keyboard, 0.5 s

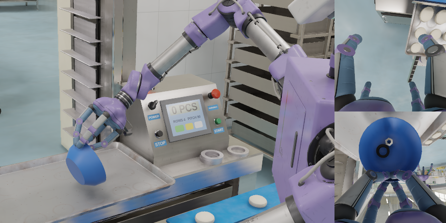R -237 597 1339, -61 59 -53, 15 -57 -81, 2, tips 0 -11 178, 11 -1 178, 0 11 177, -12 0 177. L -372 753 713, 0 100 0, 9 0 100, 195, tips 0 110 179, 110 0 179, 0 -110 179, -110 0 179. Camera 766, 2 33 94, 100 -5 0

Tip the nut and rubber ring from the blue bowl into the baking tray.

R> a19 r4 s4 k11 e8 j15 x2
